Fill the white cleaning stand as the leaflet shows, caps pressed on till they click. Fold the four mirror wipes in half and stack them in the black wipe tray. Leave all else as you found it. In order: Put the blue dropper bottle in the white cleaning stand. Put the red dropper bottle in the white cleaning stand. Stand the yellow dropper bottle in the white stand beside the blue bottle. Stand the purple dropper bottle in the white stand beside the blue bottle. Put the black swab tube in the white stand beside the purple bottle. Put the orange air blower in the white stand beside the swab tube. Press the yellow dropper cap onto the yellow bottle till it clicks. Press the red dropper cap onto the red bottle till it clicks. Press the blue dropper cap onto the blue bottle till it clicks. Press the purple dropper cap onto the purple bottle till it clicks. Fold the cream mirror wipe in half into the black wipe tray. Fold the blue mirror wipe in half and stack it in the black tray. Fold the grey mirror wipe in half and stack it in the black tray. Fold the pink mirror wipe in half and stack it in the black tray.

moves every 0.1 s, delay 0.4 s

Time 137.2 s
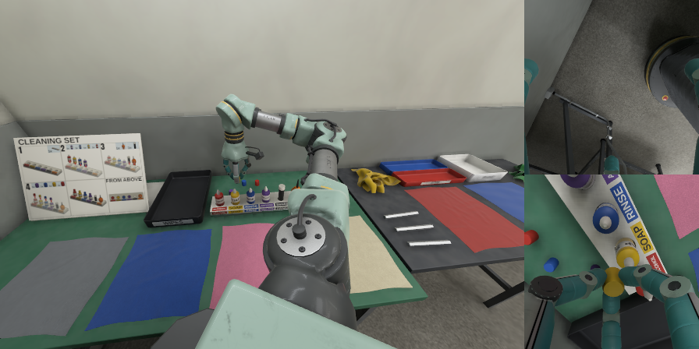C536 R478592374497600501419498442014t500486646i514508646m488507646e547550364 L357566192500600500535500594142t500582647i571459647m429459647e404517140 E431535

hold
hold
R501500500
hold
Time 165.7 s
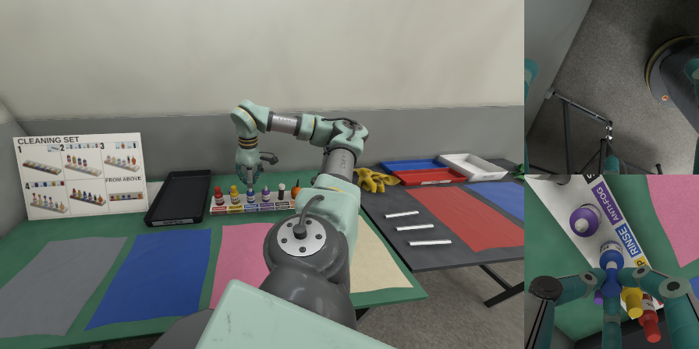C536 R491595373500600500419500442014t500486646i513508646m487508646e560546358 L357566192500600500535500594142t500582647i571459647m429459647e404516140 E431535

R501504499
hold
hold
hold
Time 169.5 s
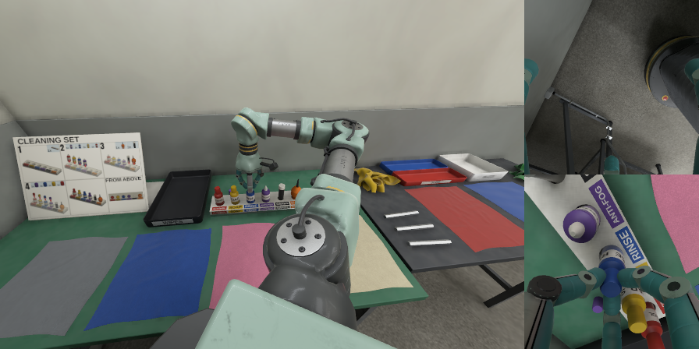C536 R491600373500600500419500442014t500485646i512508645m487508645e561546358 L357566192500600500535500594142t500582647i571459647m429459647e404516140 E431535

Rt500499500i501500500m499500500
Rt500498500i502501500m498501500
Rt500497500i502501500m498501500
Rt500496500i503502500m497502500
Rt500493500i506503500m494503500
Rt500494500
Ri504502501m496502501
Ri503501501
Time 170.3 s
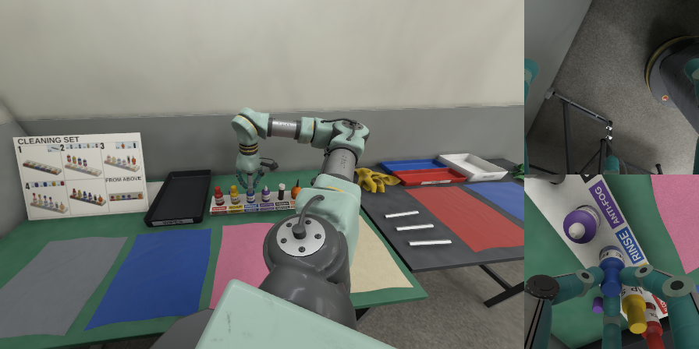C536 R491600373500600500419500442020t500482646i515509646m484509646e561546358 L357566192500600500535500594142t500582647i571459647m429459647e404516140 E431535

hold
Rt500499500
hold
hold
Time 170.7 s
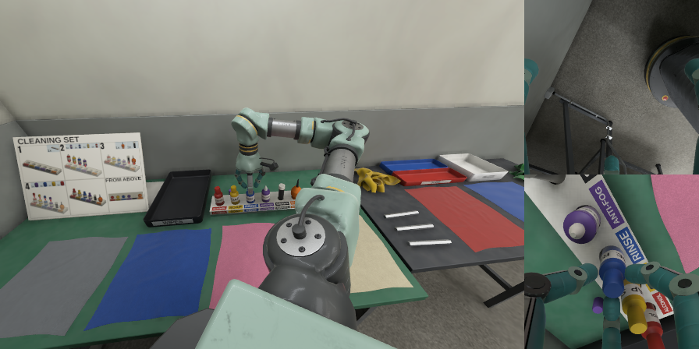C536 R491600373500600500419500442034t500475646i521512646m478512647e561546358 L357566192500600500535500594142t500582647i571459647m429459647e404516140 E431535

R500490499t500501500
R500482499t500501500
R500478499500498500500
R500480499500495500500
R499487501500490500500
R497493504500486500500
R493497507500483500500
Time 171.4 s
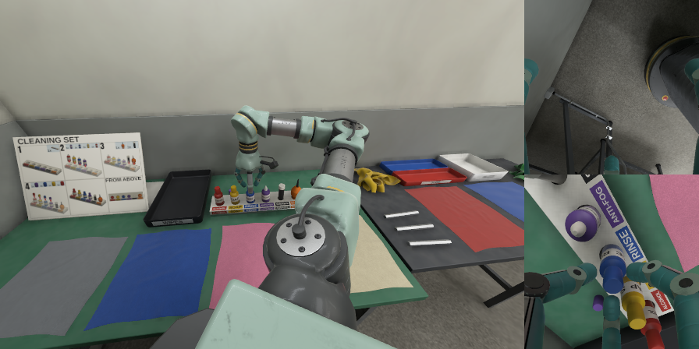C536 R491597373500600500419500442034t500475646i522512647m478513647e560546358 L357566192500600500535500594142t500582647i571459647m429459647e404516140 E431535

R491499509500482500500
R488499512501482500500
R487499513501482500500
R485499514500482500500
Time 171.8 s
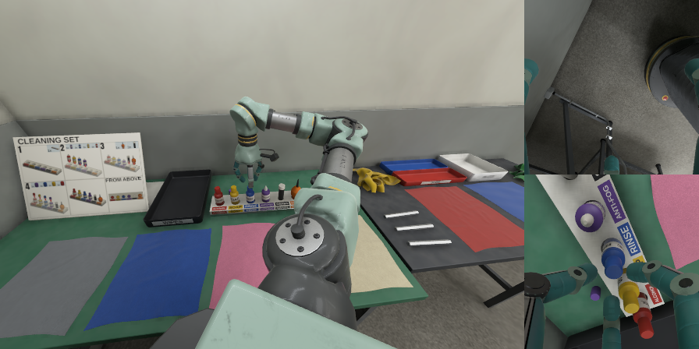C536 R491593374500600500427500432034t500476646i522512647m478513647e558546359 L357566192500600500535500594142t500582647i571459647m429459647e404516140 E431535

R484499515500482500500
R483499516500482500500
R483499515501482500500
R483499514501482500500
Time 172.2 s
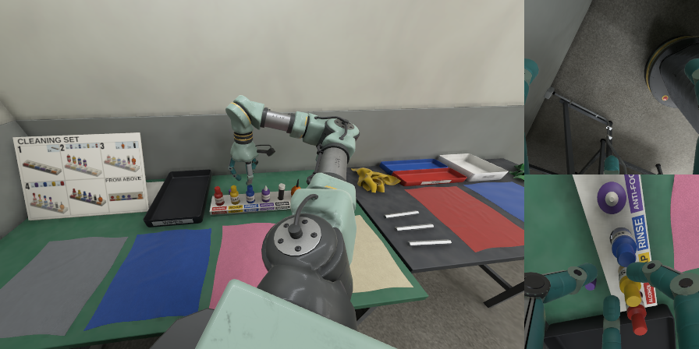C536 R486593378500600500444500417034t500476646i522512647m478513647e553547362 L357566192500600500535500594142t500582647i571459647m429459647e404516140 E431535

R484499513501482500500
R485499512500482500500
R485500509500482500500
R485505507500482500500e482505505
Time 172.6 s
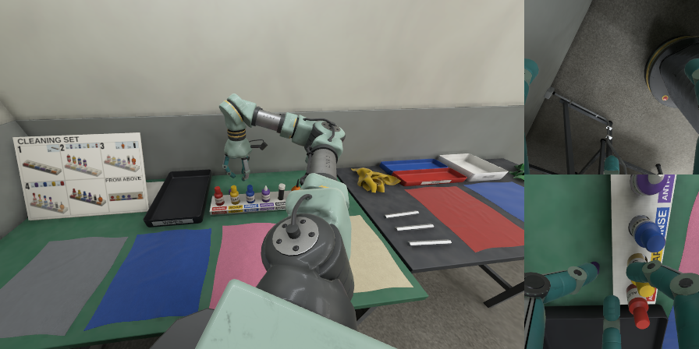C536 R480593384500600500463500407034t500476646i522512647m478513647e545550365 L357566192500600500535500594142t500582647i571459647m429459647e404516140 E431535

R486512505501482500500
R488522504501482500500
R490531502501483501500
R494534500500488501500
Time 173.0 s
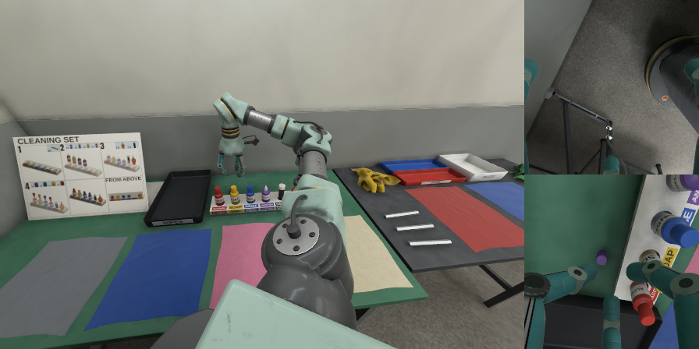C536 R474593388500600499485499401034t500476646i522512647m478513647e538553366 L357566192500600500535500594142t500582647i571459647m429459647e404516140 E431535

R498532499
R500525498500498500500
R501519498
R501510498
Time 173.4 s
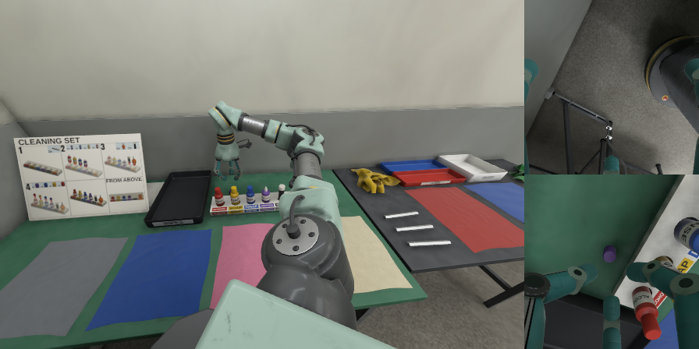C536 R470603390500600500507500400034t500476646i522512647m478513647e536556367 L357567192500600500535500594142t500582647i571459647m429459647e404517139 E431535

R501504498
hold
hold
hold
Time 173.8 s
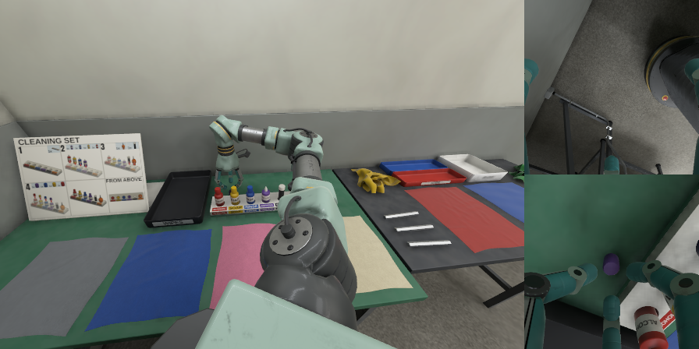C536 R469612390500600500510500401034t500476646i522512647m478513647e536557367 L357567192500600500535500594142t500582647i571459647m429459647e404517139 E431535

R500500499t500501500i497498499m503498499
R500502499t500505498i493496497m508496497
R500505499t500501500i498499499m503498499
R501507499t500499501i502501501m498501501
R501510499i503502502
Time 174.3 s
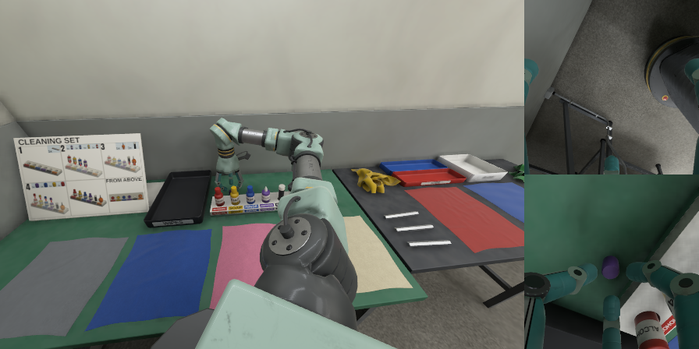C536 R469613390500600500510500401033t500476646i522512646m479512647e536557367 L357567192500600500535500594142t500582647i571459647m429459647e404517139 E431535

R501511499
R501510499
R501509499
R501506499
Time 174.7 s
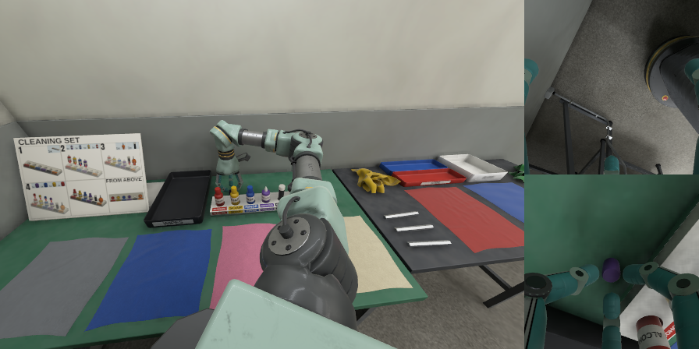C536 R469616390500600500510500401030t500477646i520511646m481511646e536558367 L357567192500600500535500594142t500582647i571459647m429459647e404517139 E431535

R500504500
R500501499
hold
hold
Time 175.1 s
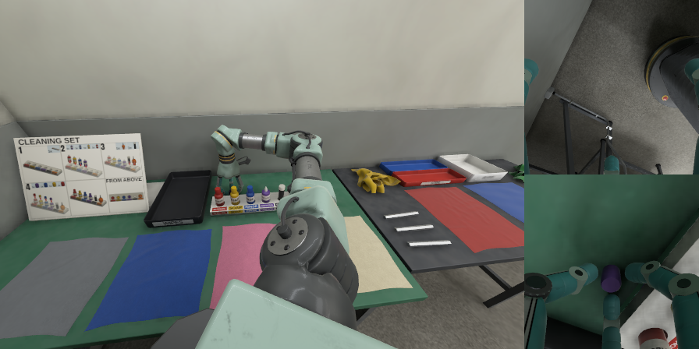C536 R469620390500600500510500400032t500476647i521512647m480512647e536559367 L357567192500600500535500594142t500582647i571459647m429459647e404517139 E431535

hold
Rt500504500i496498500m504498500
Rt500505500m505497500
Rt500505500i495497500
Rt500505500i495497500m505497500
